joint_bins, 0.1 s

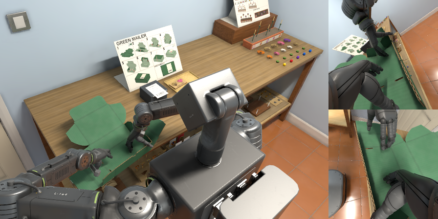R joints 69 31 -87 100 70 -74 28, 448 -53 836, -38 -24 -90, 64 63 -44, 81, tips 12 -19 100, 18 89 104, 3 88 105, -11 90 102, -24 88 86. L joints 92 52 -123 111 86 -18 -11, 460 126 841, 5 -8 -100, -41 91 -9, 81, tips 13 10 103, 18 -89 104, 4 -89 105, -11 -90 102, -24 -88 86. Torso joints 706. Base. Camera -186 364 1770, 56 -48 -67, -62 -79 5

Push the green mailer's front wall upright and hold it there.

128 128 128 128 128 128 128 250 128 129 128 128 128 128 128 129 128 128 128 128 128 128 128 118 144 136 138 98 130 153 255 128 128 128 128 128 128 128 128 128 128 128 128 128 128 128 128 128 128 128
